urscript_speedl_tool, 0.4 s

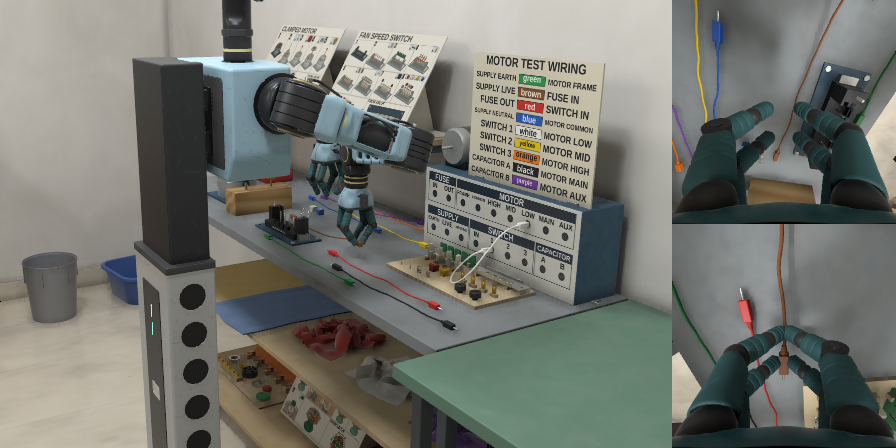R 52 588 1939, 0 100 0, 90 0 44, 0, tips 18 -4 131, 19 6 132, -19 10 130, -19 -11 130. L -21 516 2155, 0 100 0, -73 0 -68, 20, tips 19 18 131, 19 -18 131, -19 -18 131, -19 18 131. Base. Camera 1437, 0 27 96, 100 -1 0

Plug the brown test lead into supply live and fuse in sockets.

speedl(in_tool([-0.036, 0.056, -0.090, 0.00, 0.00, -0.12]), a=5) # right
rq_move(255) # right
set_thumb([0.000, 0.000, 0.000]) # right
set_index([0.000, 0.000, 0.000]) # right
set_middle([0.000, 0.000, 0.000]) # right
set_ring([0.000, 0.000, 0.000]) # right
speedl(in_tool([-0.001, -0.003, -0.001, 0.00, 0.00, 0.00]), a=5) # left
rq_move(209) # left
set_thumb([0.000, 0.000, 0.000]) # left
set_index([0.000, 0.000, 0.000]) # left
set_middle([0.000, 0.000, 0.000]) # left
set_ring([0.000, 0.000, 0.000]) # left
set_base([0.000, 0.000, 0.000])
